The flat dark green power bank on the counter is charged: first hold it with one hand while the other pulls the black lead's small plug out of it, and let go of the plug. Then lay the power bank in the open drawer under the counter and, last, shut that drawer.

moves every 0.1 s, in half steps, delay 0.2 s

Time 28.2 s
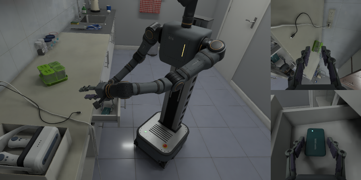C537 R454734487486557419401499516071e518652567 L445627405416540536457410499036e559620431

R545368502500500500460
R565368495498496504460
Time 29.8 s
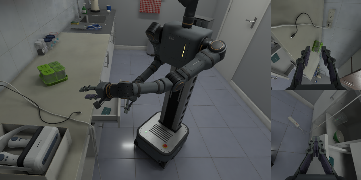C537 R495717465469557424418443491000e563651564 L446627405416540536457410499036e559620431

R436514501503506500500
R419504497501514499500
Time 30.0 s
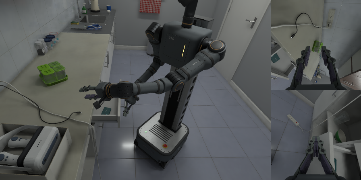C537 R492722464468557424419442490000e561653561 L445627405416540536457410499036e559620431

R401500495501524501500
R383500492500530500500
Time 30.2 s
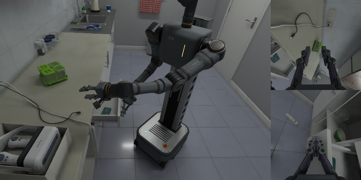C537 R487723464468558425419443491000e556655561 L445627405416540536457410499036e559620431

R374500492500532500500
R374498492500534500500
